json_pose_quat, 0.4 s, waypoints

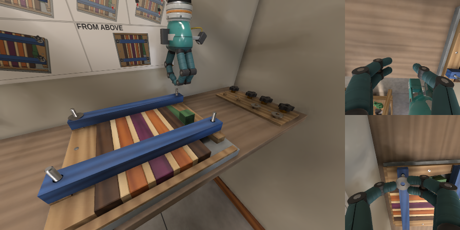R 508 -175 99, 1 1 -100, -99 -11 -1, 20, tips 0 -20 130, 12 16 130, -12 17 130. L 363 276 131, 1 -1 -100, 10 -99 1, 44, tips 0 31 145, 12 -30 147, -12 -30 146. Base. Head -22 33. Camera 191 -33 211, 78 -31 -55, -37 -93 0
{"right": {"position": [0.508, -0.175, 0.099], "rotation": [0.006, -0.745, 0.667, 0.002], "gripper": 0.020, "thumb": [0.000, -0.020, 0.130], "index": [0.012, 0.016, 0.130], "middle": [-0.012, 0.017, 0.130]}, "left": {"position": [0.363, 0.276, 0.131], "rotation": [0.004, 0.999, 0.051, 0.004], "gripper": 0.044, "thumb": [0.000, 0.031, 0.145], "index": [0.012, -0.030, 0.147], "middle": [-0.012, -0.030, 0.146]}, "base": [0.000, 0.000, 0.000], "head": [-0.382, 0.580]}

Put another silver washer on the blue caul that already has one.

{"right": {"position": [0.508, -0.175, 0.079], "gripper": 0.005, "thumb": [0.000, -0.016, 0.128], "index": [0.012, 0.014, 0.129], "middle": [-0.012, 0.014, 0.129]}}
